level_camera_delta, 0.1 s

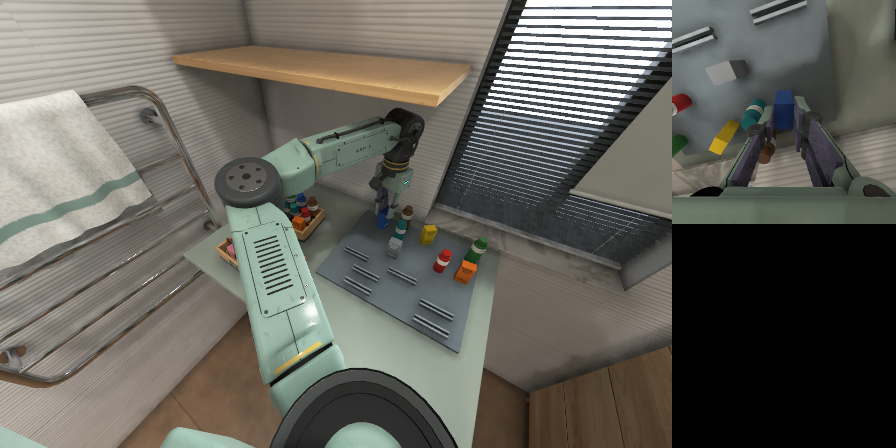R 151 437 517, 0 100 0, -66 0 75, 22. Base. Camera 546, 0 69 72, 100 0 0

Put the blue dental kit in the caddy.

R491483499500503500494 B500500500
